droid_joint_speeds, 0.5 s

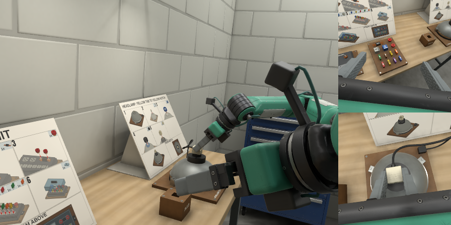R joints 69 93 -66 136 -122 73 65, 482 -453 141, 60 -19 -78, -30 -95 0, 29. L joints 44 47 -5 143 -101 87 18, 454 191 288, 60 -62 -51, -74 -67 -6, 110. Torso joints 607. Base. Camera 487 578 446, 10 -98 -18, -99 -12 8

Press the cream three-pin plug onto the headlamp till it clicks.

[0.00, 0.00, 0.00, 0.00, 0.00, 0.00, -0.01, 0.37, -0.01, 0.00, 0.00, 0.00, 0.00, 0.00, 0.00, 0.00, 0.002, 0.000, 0.000, 0.000]
